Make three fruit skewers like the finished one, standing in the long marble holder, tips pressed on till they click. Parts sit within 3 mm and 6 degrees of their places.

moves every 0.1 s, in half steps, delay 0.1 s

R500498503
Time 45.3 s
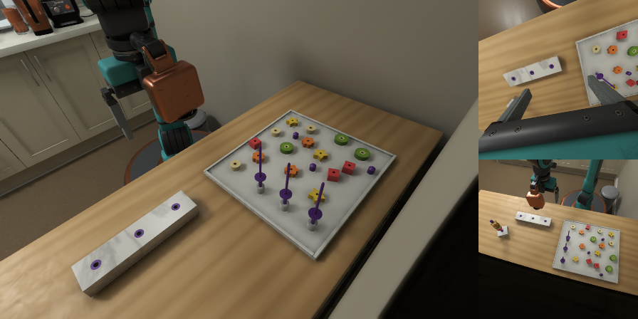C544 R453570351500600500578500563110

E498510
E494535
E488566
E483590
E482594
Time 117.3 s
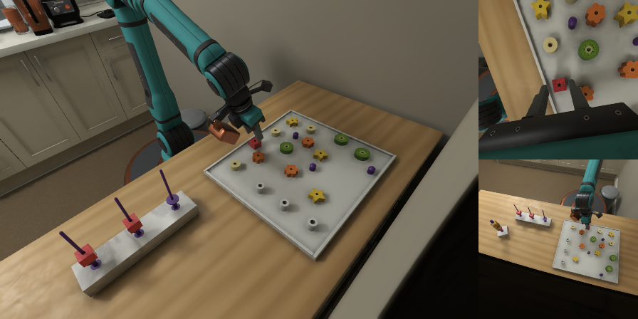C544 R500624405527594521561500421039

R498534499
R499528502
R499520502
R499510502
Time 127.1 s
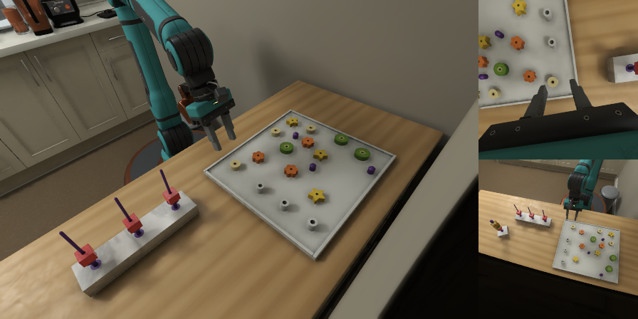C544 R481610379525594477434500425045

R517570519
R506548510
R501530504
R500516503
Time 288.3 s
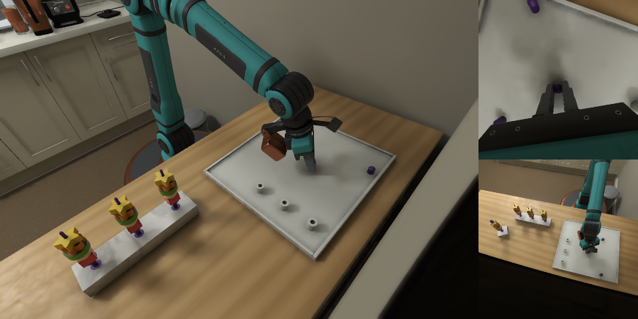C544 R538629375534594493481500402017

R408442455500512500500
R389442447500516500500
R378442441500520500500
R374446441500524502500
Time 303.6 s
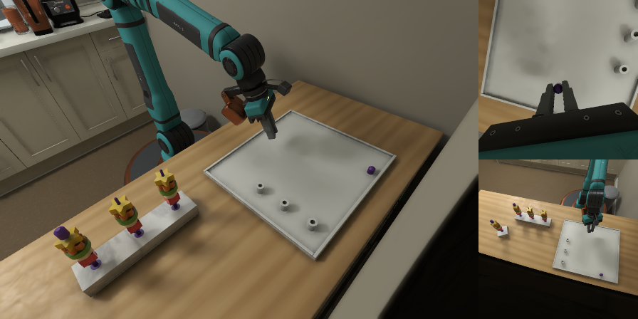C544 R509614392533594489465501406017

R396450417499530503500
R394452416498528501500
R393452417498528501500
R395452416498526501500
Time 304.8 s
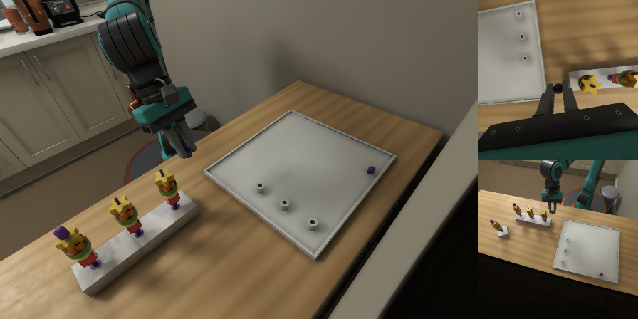C544 R458591350527594478436501423017

R409470428
R425482441
R442492455
R463502471
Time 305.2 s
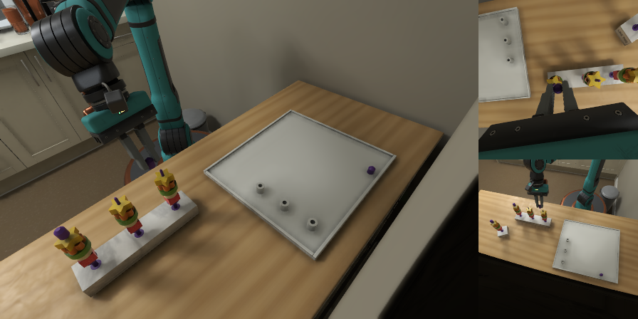C544 R443587339527594478436501423017

R479506484
hold
R496502501
hold
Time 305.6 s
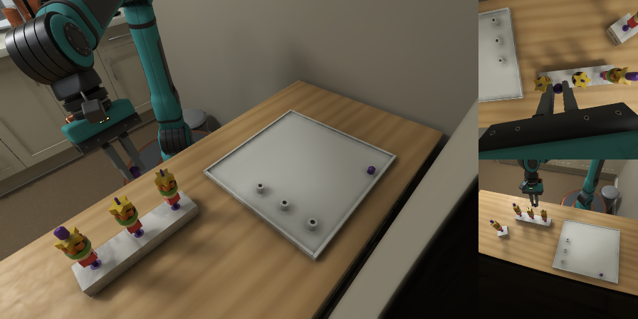C544 R440588336527594478436500423017

hold
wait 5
R503496503
hold
hold
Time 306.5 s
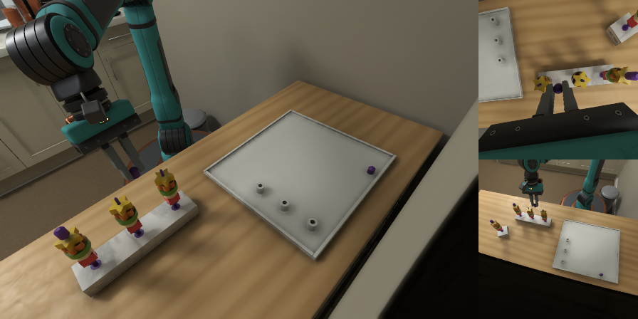C544 R440588336526594478436500423017

hold
R488498489
R474498472
R460500455
R454504448
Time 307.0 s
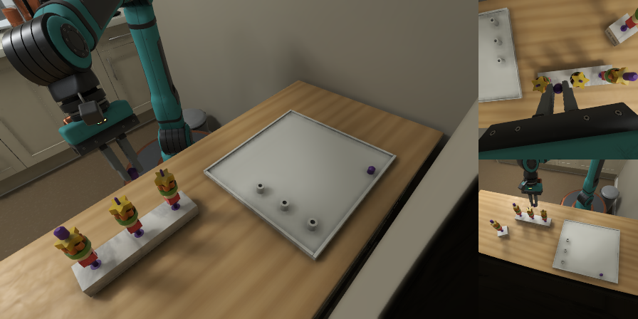C544 R437588333527594478436500423017

R461510457
R473516473
R488522489
R496522498
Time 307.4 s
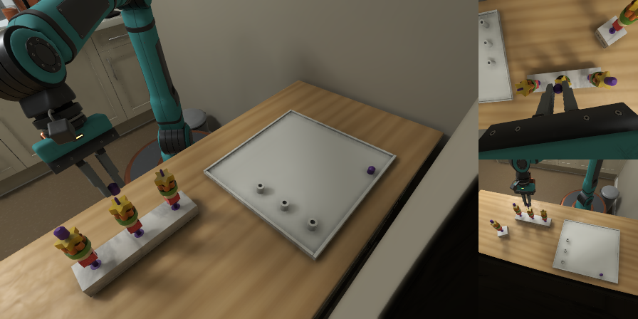C544 R431590326527594478436500423017

R498522501
R498522501
R500520503
R500520503
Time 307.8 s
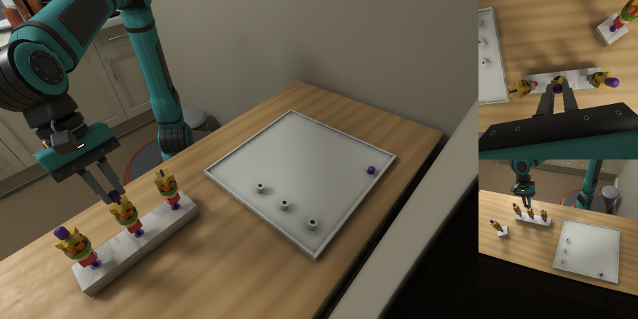C544 R431593326527594478436500423017

R501518502501500502500
hold
hold
hold
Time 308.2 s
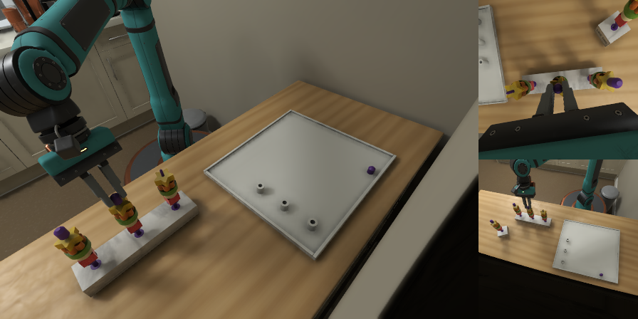C544 R431595326526594478436500423017

R500498503
R500490503
R500488503
hold
R501492504
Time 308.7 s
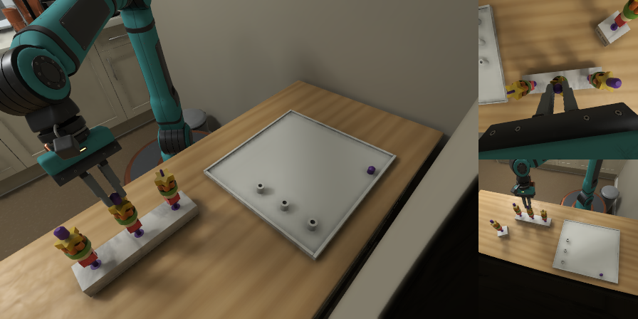C544 R431594326526594478436500423017

hold
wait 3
R500500503
R500504503
hold
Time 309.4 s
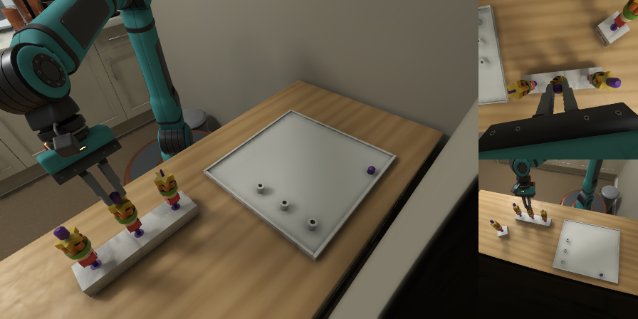C544 R431594326526594478436500423017

hold
hold
hold
R500498503500500500518
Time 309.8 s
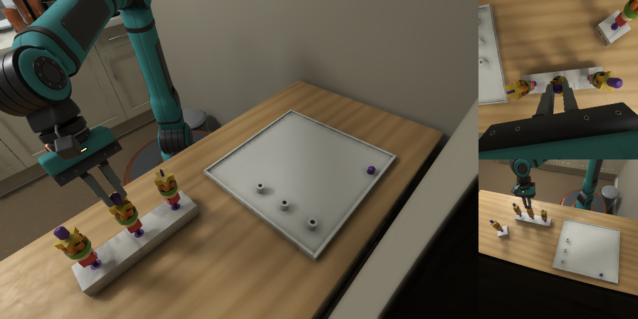C544 R431595326526594478436500423017

hold
hold
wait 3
R500482503
R502464506
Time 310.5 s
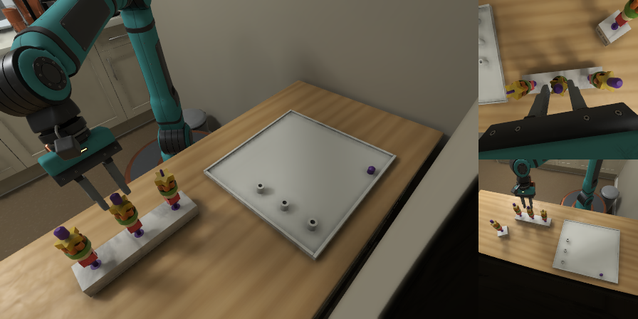C544 R431595326526594478436500423035

R512448511
R527446517500498500500
R556462523
R582486530500496500496
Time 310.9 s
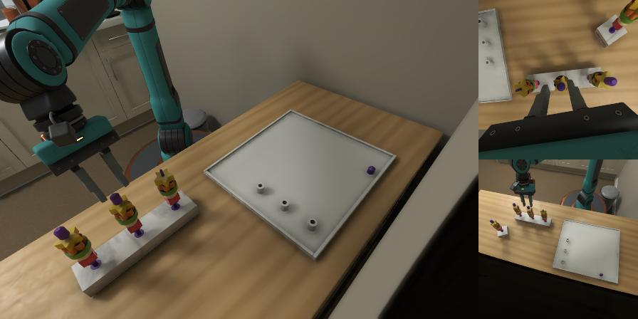C544 R433588327526594478436500423035

R607508536499494498500
R623520539499492498500
R631526541500492500500
R636528543500492500500
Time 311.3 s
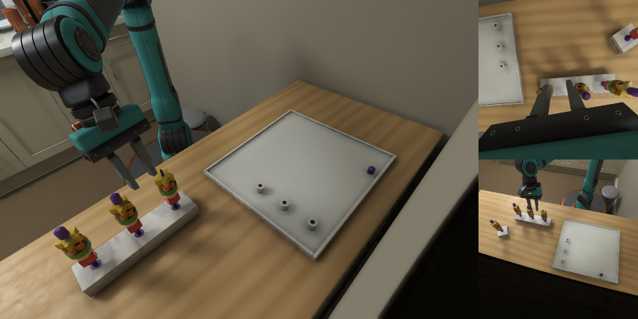C544 R451589332527594479439500421031

R635528545500490500500
R637528545500490497500
R635528545500490497500
R636528543500490497500
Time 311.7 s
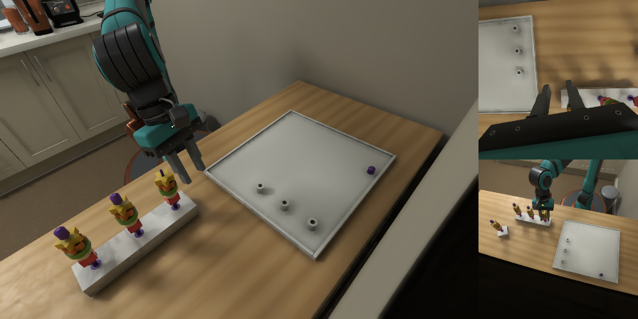C544 R473594339527594480443500418031

R634530543499490498500
R636530544499488498500
R635530543500488500500
R637530544502488499500
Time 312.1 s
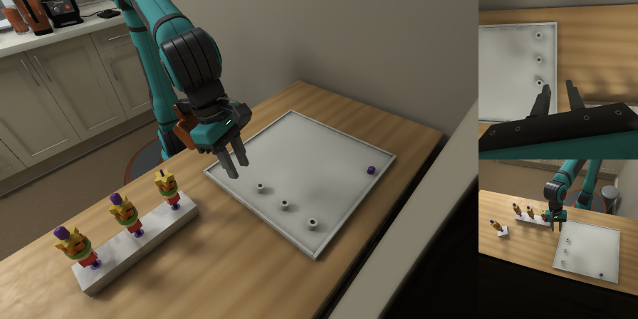C544 R495599346529594482447499415031

R636530544502490499500
R636530543501490497500
R635528543501490497500
R635528542499490498500
